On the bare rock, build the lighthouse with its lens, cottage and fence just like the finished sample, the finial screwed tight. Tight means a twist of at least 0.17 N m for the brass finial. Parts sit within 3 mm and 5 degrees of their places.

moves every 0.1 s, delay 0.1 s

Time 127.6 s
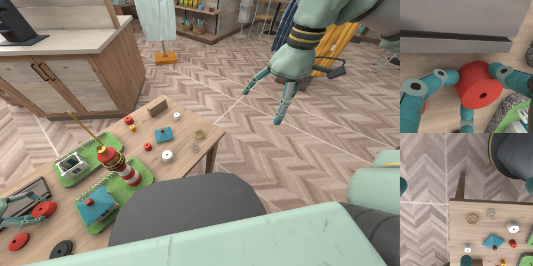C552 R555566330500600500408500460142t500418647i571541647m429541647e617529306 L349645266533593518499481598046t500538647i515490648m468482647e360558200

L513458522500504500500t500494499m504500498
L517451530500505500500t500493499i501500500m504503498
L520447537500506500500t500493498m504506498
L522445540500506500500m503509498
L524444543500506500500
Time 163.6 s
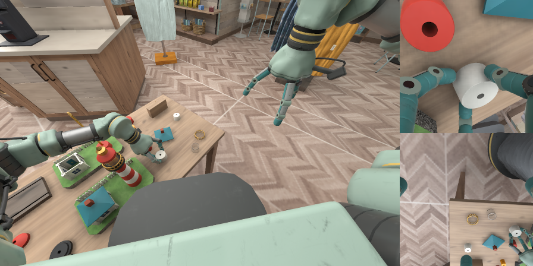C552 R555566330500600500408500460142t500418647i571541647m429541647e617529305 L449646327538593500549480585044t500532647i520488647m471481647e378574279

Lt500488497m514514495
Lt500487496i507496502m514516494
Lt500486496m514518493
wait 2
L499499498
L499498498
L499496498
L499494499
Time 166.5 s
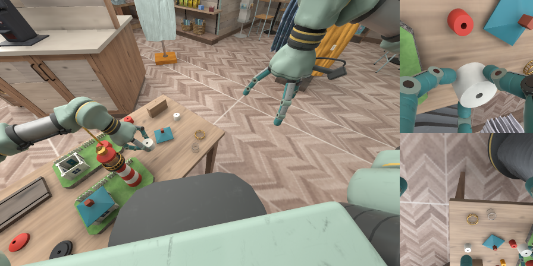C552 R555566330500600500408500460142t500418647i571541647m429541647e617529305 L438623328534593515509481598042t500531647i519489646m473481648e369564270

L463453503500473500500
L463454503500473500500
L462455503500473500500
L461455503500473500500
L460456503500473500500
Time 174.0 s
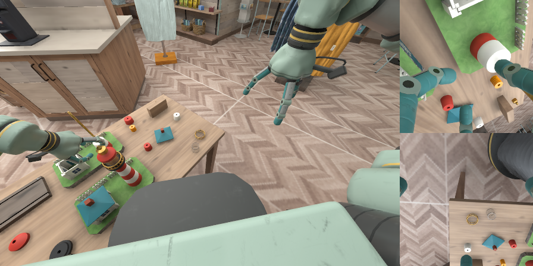C552 R555566330500600500408500460142t500418647i571541647m429541647e617529306 L393618318500592539413481546059t500546646i519489646m461477647e357557235

L562500539500494500500e523506580
L552505550500494500500
L537510560500494500500
L523513566500495500500
L507516569500495500500
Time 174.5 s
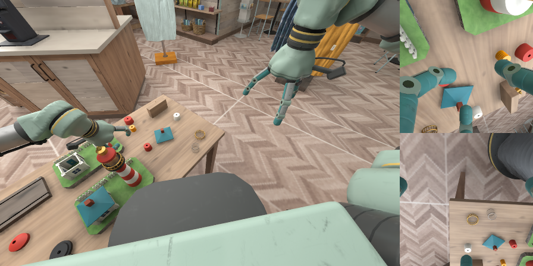C552 R555566330500600500408500460142t500418647i571541647m429541647e617529305 L415618332497592539410481539059t500546646i519489646m461477647e364560261

L494518570500495500500
L481519568501494500500
L472519566501494500500
L464520562501494500500
L460520558501494500500
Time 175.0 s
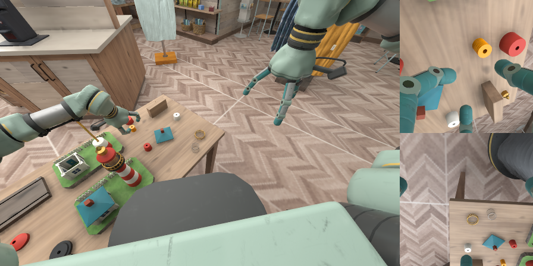C552 R555566330500600500408500460142t500418647i571541647m429541647e617529305 L413625358495592538407481533059t500546646i519489646m461477647e375565278

L460519551501494500500
L462518542501494501500
L469518531
L476516521501497501500
L485511512
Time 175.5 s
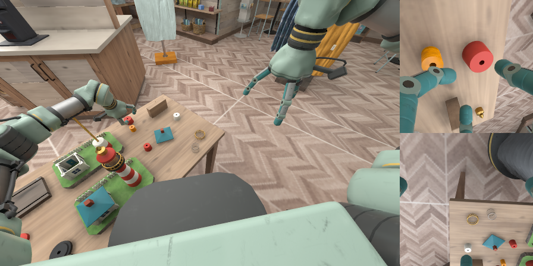C552 R555566330500600500408500460142t500418647i571541647m429541647e617529305 L399633377492593537405481526059t500546646i519489646m461477647e384569288

hold
L496501501
hold
hold
L499503499
L498509499
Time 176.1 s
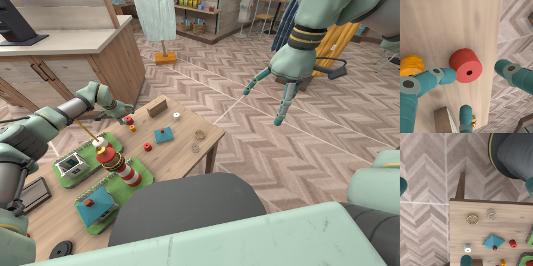C552 R555566329500600500408500460142t500418647i571541647m429541647e617529305 L395636381491592538405481525059t500546646i519489646m461477647e387571290

L498514499501500500500
L499517499
L500519499
L500520498
L499519498
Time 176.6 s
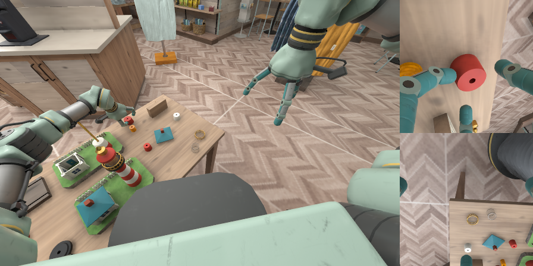C552 R555566329500600500408500460142t500418647i571541647m429541647e617529305 L395641381491592538405481525059t500546646i519489646m461477647e388574290

L500515499
hold
L500503499
Li501499501
hold
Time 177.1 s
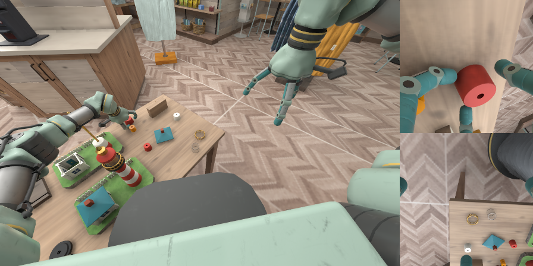C552 R555566330500600500408500460142t500418647i571541647m429541647e617529305 L395646381491592538405481524059t500546646i519489646m461477647e389577290

Li503498502
Li504497503
Lt500490500i503498502m508505500
Lt500481500i500500501m512508500
Li500500501m512508500
Lt500490500i499500501m510506500
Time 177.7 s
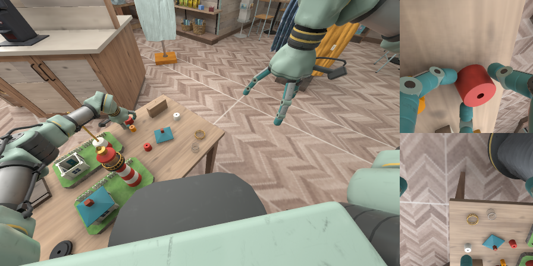C552 R555566330500600500408500460142t500418647i571541647m429541647e617529305 L394646381491592538405481524044t500533646i518489647m469482647e389577290

Lt500494500m509505499
Lt500492499i501499501m513508498
Lt500489499i502499501m513509498
Lt500487498
Lt500485496i503498500
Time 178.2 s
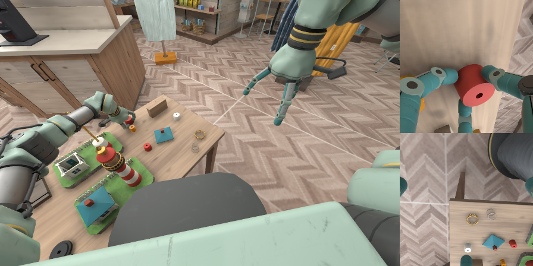C552 R555566330500600500408500460142t500418647i571541647m429541647e617529305 L394646381491592539405480524038t500529648i518490647m474483648e389577290

Lt500484494i501500499
hold
hold
hold
L501498498
L501495498
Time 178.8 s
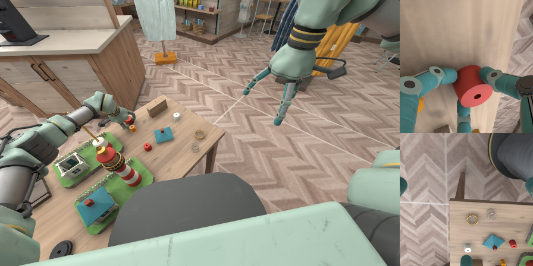C552 R555566330500600500408500460142t500418647i571541647m429541647e617529305 L394646381491592539405480524038t500526648i519489647m474480649e389577290

L500491498
L500488498
hold
L499491499
hold
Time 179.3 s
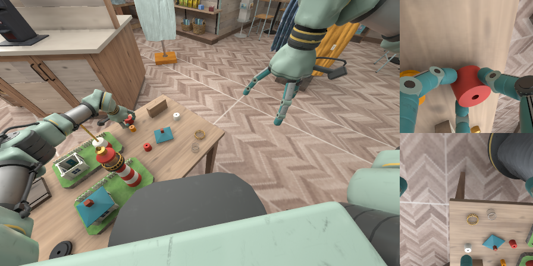C552 R555566329500600500408500460142t500418647i571541647m429541647e617529305 L395643381491592538405481524037t500524647i519489647m474478649e388576289

hold
hold
L500490498
L503481497
L508470494501501500500
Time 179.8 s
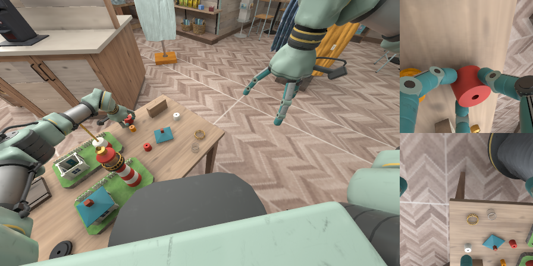C552 R555566330500600500408500460142t500418647i571541647m429541647e617529305 L395642381491592538405481525037t500524647i519489647m474478649e388575289

L514461490501503500500
L521453485501504499500
L525446481500505499500e485469492
L528441477500505499500
L527438475500506499500
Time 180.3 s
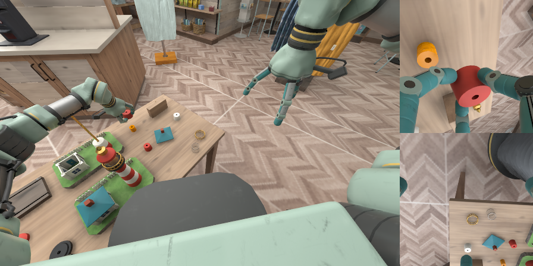C552 R555566329500600500408500460142t500418647i571541647m429541647e617529305 L401627377493591540406481528037t500524647i519489647m474478649e383568287

L524437472501506499500
L520436470501506499500
L513436467501505499500
L505435466500505499500
L495437465500505499500
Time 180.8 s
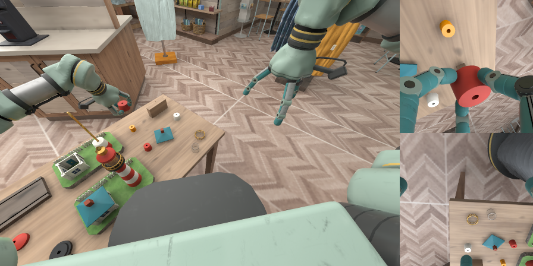C552 R555566330500600500408500460142t500418647i571541647m429541647e617529305 L409603366497591542408481534037t500524647i519489647m474478649e376555281

L485439464500506499500
L474445463500506498500
L465450462501506498500
L456459462501505498500
L453467461501505499500
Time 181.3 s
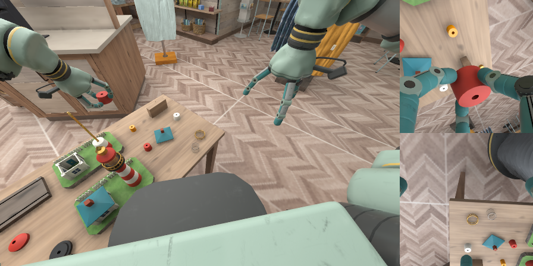C552 R555566330500600500408500460142t500418647i571541647m429541647e617529305 L402582353501591542410482541037t500524647i519489647m474478649e369544270

L454477463500505499500
L460485465500505499500
L470491470500504499500
L479496475500503500500
L488498483
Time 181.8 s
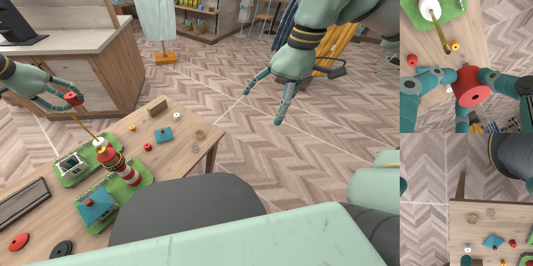C552 R555566330500600500408500460142t500418647i571541647m429541647e617529305 L387574340505590543413483546037t500524647i519489647m474478649e361543253

L494499490
hold
hold
hold
L498500492
L495501487
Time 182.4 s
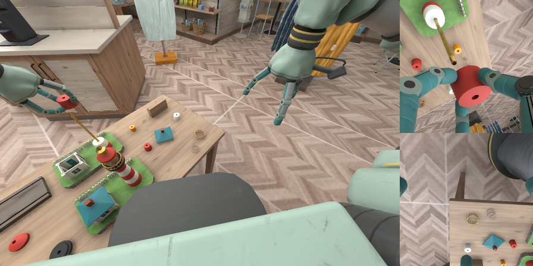C552 R555566330500600500408500460142t500418647i571541647m429541647e617529305 L384574337505590542413483547037t500524647i519489647m474478649e360543248

L493504483501500499500
L493506484
L495507488
L497508493
L499508497
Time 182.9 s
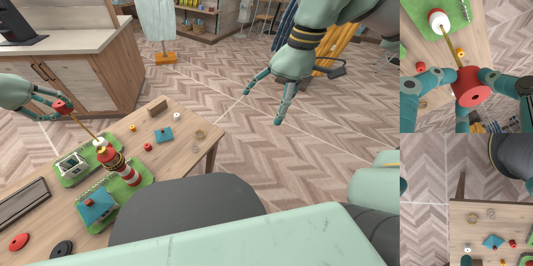C552 R555566330500600500408500460142t500418647i571541647m429541647e617529305 L382577332506590543413483547037t500524647i519489647m474478649e358545243

L500509499
L501510499
L501513499
L501519499
L500526499
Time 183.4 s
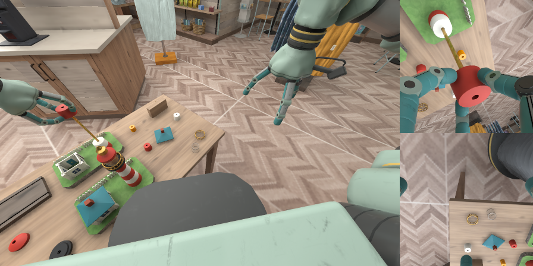C552 R555566330500600500408500460142t500418647i571541647m429541647e617529305 L382581332506590543413483547037t500524647i519489647m474478649e358547241

L500535499
L501541499
L501545499
L501548498e498512498
L501549498
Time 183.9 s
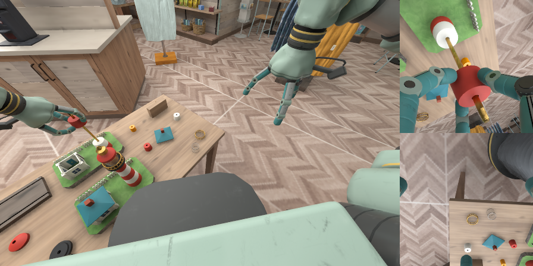C552 R555566330500600500408500460142t500418647i571541647m429541647e617529305 L382596332506590543413483547037t500524647i519489647m474478649e357551240

L501549498
L501548498
L501546499
L500540499
L501534499
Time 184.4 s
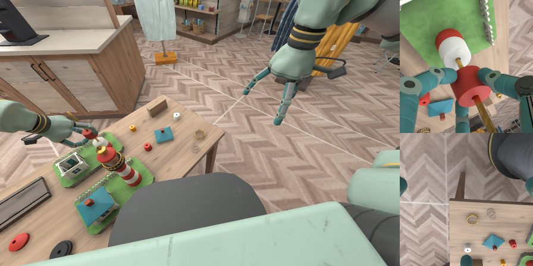C552 R555566330500600500408500460142t500418647i571541647m429541647e617529305 L382614332506590543413484547037t500524647i519489647m474478649e357556239

L500526499
L501519499
hold
hold
hold
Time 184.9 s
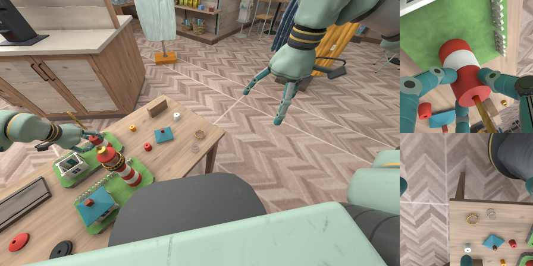C552 R555566330500600500408500460142t500418647i571541647m429541647e617529305 L382624332506590543413484547037t500524647i519489647m474478649e358559240

hold
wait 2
Lt500518499i499500500m492495500
Lt500515499m487493500
L500499499t500514498m486492500
Lt500513499m492497499
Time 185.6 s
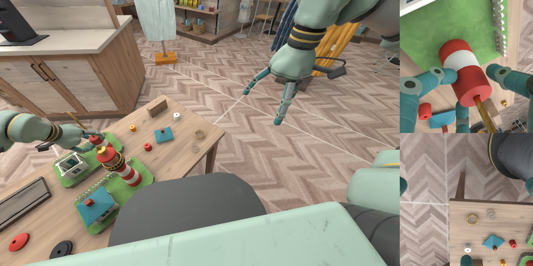C552 R555566330500600500408500460142t500418647i571541647m429541647e617529305 L382624332506590543413483547047t500535646i519489647m470475650e358559240

Lt500506500m500504498
Lt500501501m502507498
Lm502506498
Lt500497501
hold
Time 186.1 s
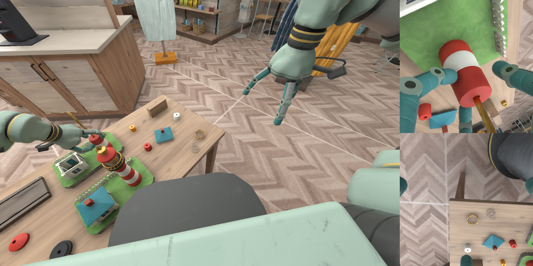C552 R555566330500600500408500460142t500418647i571541647m429541647e617529305 L381624332506590543413483547054t500542646i518489647m464478647e358559240

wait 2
L500494493
L499488487
L498479477
L498472469
L503469465
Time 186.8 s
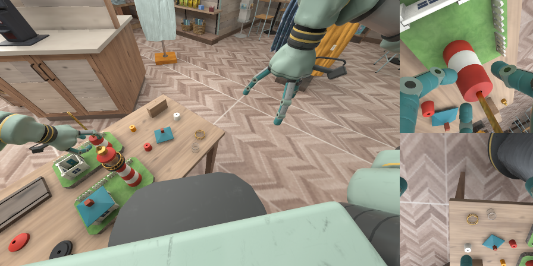C552 R555566330500600500408500460142t500418647i571541647m429541647e617529305 L381621328506590543413483547053t500541647i518489647m465479647e357558236

L509468464
L513472469
L514478475
L510486484
hold
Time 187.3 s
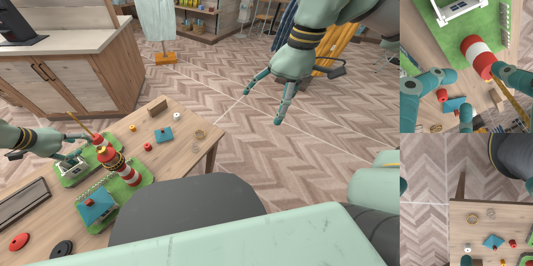C552 R555566330500600500408500460142t500418647i571541647m429541647e617529305 L384611317506590543413483547053t500541647i518489647m464479647e356555225

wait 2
L501498499
hold
B500499501
B504493509
B511482525
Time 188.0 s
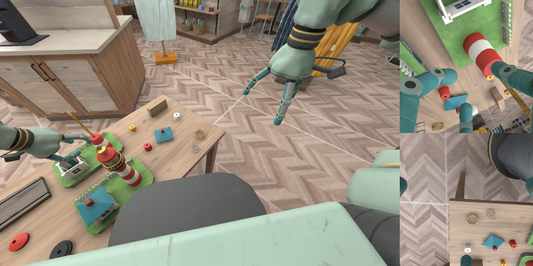C552 R555566330500600500408500460142t500418647i571541647m429541647e617529305 L385609315506590543413483547053t500541647i518489647m464479647e356554224

B519470544
B526460558
B530454567
B532451570
B530453568
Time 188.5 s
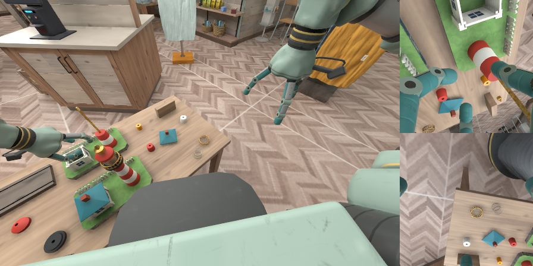C551 R555564338500600500409500459142t500418647i571541647m429541647e617527314 L385607320505590543413483546053t500541647i518489647m464479647e358552229

B526460559
B519470545
B512482526
hold
hold
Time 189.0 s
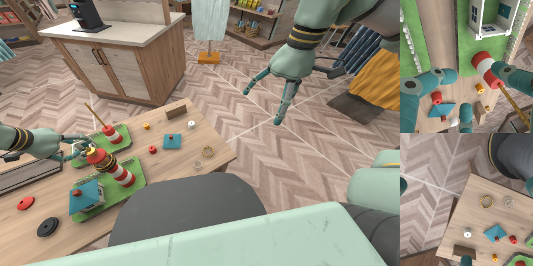C551 R555561334500600500408500461142t500418647i571541647m429541647e616523308 L385604320506590543414483547053t500541647i518489647m464479647e355549228

hold
hold
hold
hold
hold
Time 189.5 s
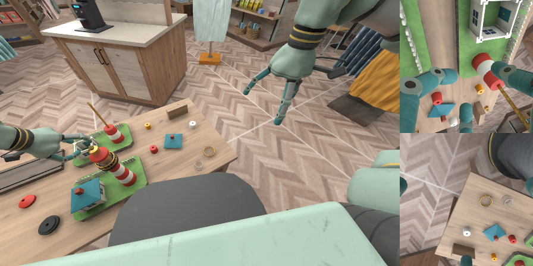C552 R553564336500600500408501461142t500418647i571541647m429541647e615528311 L383608322507590543414483547053t500541647i518489647m464479647e354553231

hold
hold
hold
hold
hold
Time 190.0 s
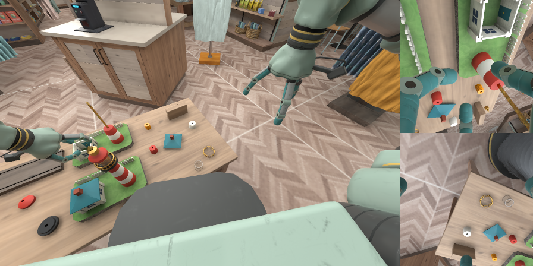C552 R553565335500600500408500461142t500418647i571541647m429541647e615528311 L383608322506590543414483547053t500541647i518489647m464479647e353553231

L504490501
L507481502500499500500
L513468505500498500500
L518458508500496500500
L524447512500495501500
L529440514500494501500
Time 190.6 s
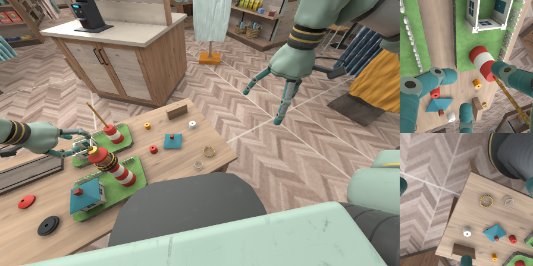C552 R553565336500600500408500461142t500418647i571541647m429541647e615528311 L385603323506590543413483546053t500541647i518489647m464479647e353552233

L533436516500493501500
L536434518500492501500
L539435519499492501500e515469559
L542436521499492501500
L545439522499492501500
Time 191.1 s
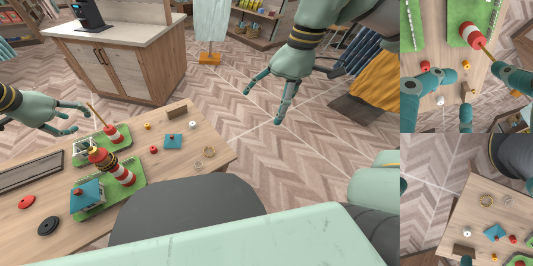C552 R553565335500600500408500461142t500418647i571541647m429541647e615528310 L397578330501590543409483538053t500541647i518489647m464479647e356545251

L549443524500492501500
L552448526500492500500
L556453528500492500500
L559461530500492500500
L563469532500492501500
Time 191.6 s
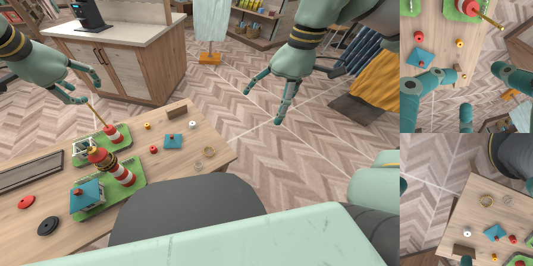C552 R553564335500600500408500461142t500418647i571541647m429541647e614527310 L413558338496590542406482529053t500541647i518489647m464479647e367530273

L565481533500492501500
L567493534500492501500
L566507534500492501500
L565518533500492500500
L561530531500492500500
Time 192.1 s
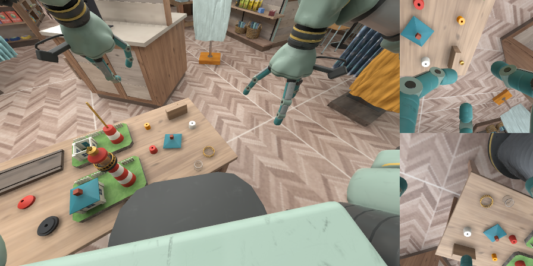C552 R553564335500600500408500461142t500418647i571541647m429541647e614527310 L436550351491591541404481519053t500541647i518489647m464479647e388519294

L558538529500492500500
L553545526500492500500
L550551525500492500500
L546555523500492500500e547531529
L542559521500492500500e547531526
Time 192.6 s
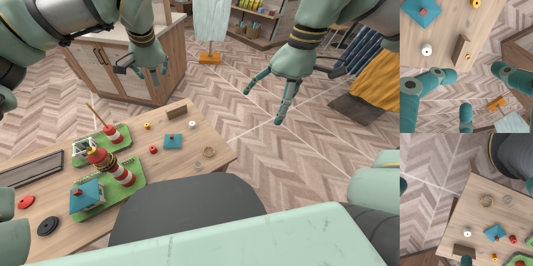C552 R553565335500600500408500461142t500418647i571541647m429541647e614527310 L461564364485591538402481508053t500541647i518489647m464479647e408525310

L539562519500492500500e545531522
L536564518500492501500e543532518
L533566516500492500500e542535516
L531567515500492500500e542534513
L529568514500492500500e541537510
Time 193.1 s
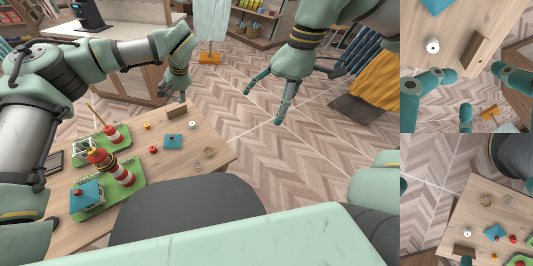C551 R555561333500600500408500461142t500418647i571541647m429541647e617524308 L479584370481591536402480498053t500541647i518489647m464479647e428533317

L527569513501493500500e543541509
L524570512500493500500e542540506
L521569510500493500500
L517563508500493500500
L513556506
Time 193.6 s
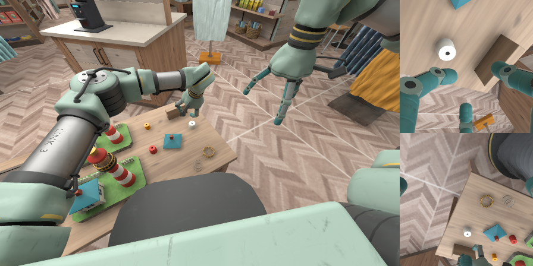C551 R555561333500600500408500461142t500418647i571541647m429541647e616523308 L489611376477591533403480488053t500541647i518489647m464479647e443547320

L509545504501496500500
L505535502
L502522500
hold
hold
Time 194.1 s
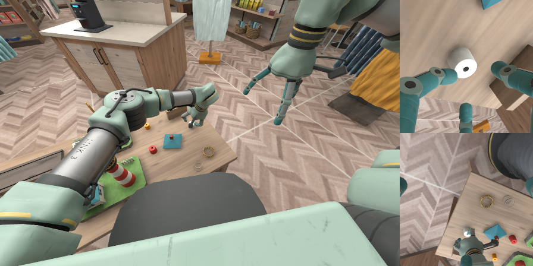C551 R555561333500600500408500461142t500418647i571541647m429541647e616523308 L493629378475591532404479482053t500541647i518489647m464479647e451559319

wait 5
L499498498
hold
hold
hold
L498503498500499500500
L498508498
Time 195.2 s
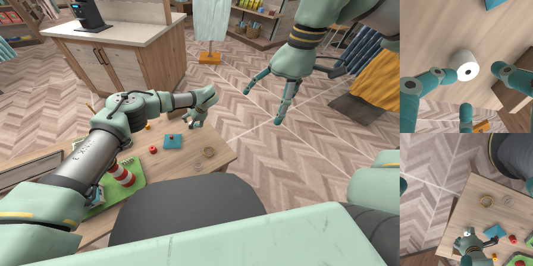C551 R555561333500600500408500461142t500418647i571541647m429541647e616523308 L493630378475591532404480482053t500541647i518489647m464479647e451560319

L498514498
L498518498
L499520498
L499520498
L499518498e507509497
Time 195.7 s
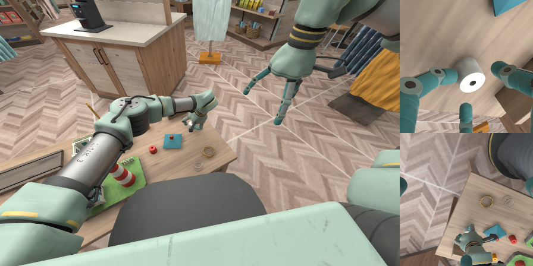C551 R555561333500600500408500461142t500418647i571541647m429541647e616523308 L493636377474591532404479482053t500541647i518489647m464479647e452563318

L499513499e507505498
L499508499
hold
hold
hold
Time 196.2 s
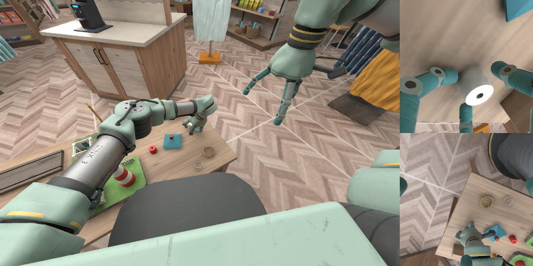C551 R555561333500600500408500461142t500418647i571541647m429541647e616523308 L492641378474591532404479482052t500541647i518490646m464479647e454565318

Li501499501
Li502499501
Lt500482500i499500501m512507501
Li499501501
Li498501501m512508500
Lm509506499
Lt500494499m512508497
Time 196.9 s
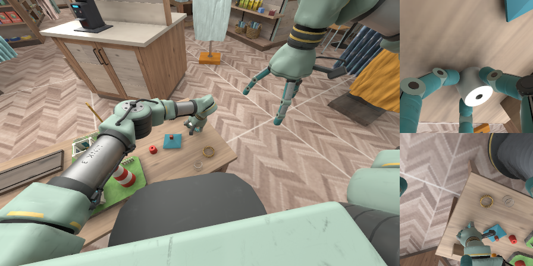C551 R555561333500600500408500461142t500418647i571541647m429541647e616524308 L492641378474591532404479482033t500526647i516491647m474484648e454565318

Lt500492498m512509496
Lt500489498i501499500
Lt500486496
L500500498t500484495
Lt500484493
hold
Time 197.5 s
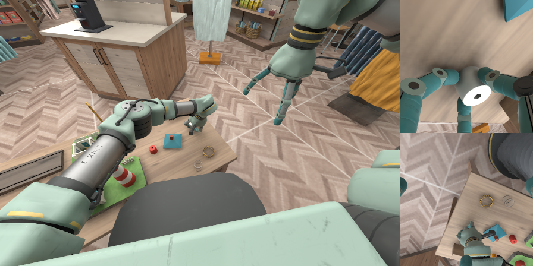C551 R555561333500600500408500461142t500418647i571541647m429541647e616524308 L492641378474591532404479481032t500523648i516490647m476482648e454565318

hold
hold
L499498498
L499495498
L499491498
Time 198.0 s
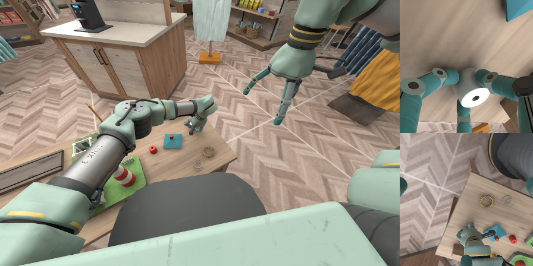C551 R555561333500600500408500461142t500418647i571541647m429541647e616524308 L493641378474591532404479481031t500520646i516490647m475481649e454565318

L499488499
L499488499
hold
hold
hold
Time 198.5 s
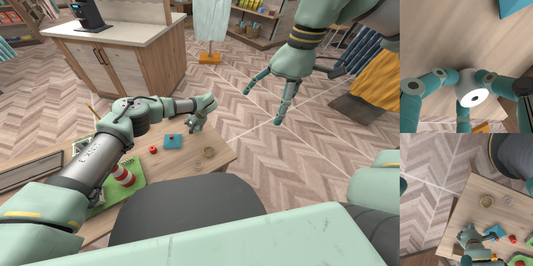C551 R555561333500600500408500461142t500418647i571541647m429541647e616523308 L492638377474591532404479482031t500520646i516490647m475480649e453563318

hold
L500490499
L500481499
L499467499
L497457500
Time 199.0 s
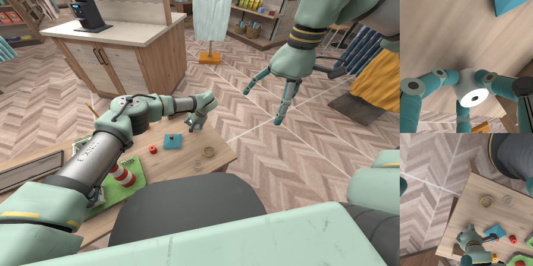C551 R555561333500600500408500461142t500418647i571541647m429541647e616523308 L493636377474591532404479482031t500520646i516490647m475480649e453562318

L491448506500502500500
L485443513500506500500
L477441519500511500500
L472440522500516499500
L467441523500520499500
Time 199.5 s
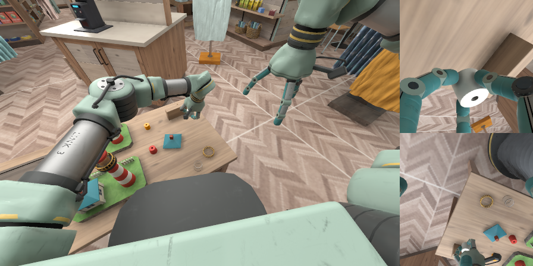C551 R555561333500600500408500461142t500418647i571541647m429541647e616523308 L489618381476591533403479486031t500520646i516490647m475480649e448550320

L464441523500523499500
L462442522501525499500
L460443520501526499500
L458444518501527499500
L456445516501527499500
